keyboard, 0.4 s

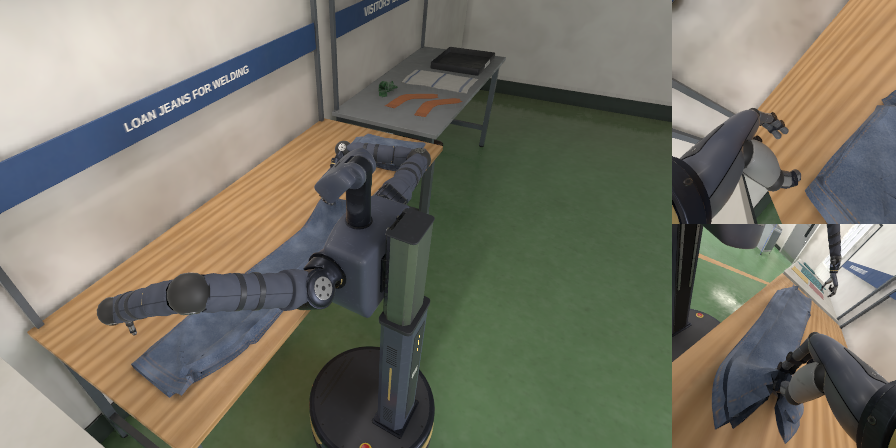R -67 1046 1428, -9 99 -14, -52 -17 -84, 3, tips 14 30 124, 22 48 125, 5 49 126, -12 47 121, -27 49 109. L -680 1031 817, -5 100 7, 61 9 -79, 60, tips 15 -10 124, 24 -84 125, 6 -84 125, -10 -40 66, -21 -39 60. Base. Camera 1184, -3 63 77, 100 4 0

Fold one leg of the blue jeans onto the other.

R> a6 r11 s9 i1 l1 x3
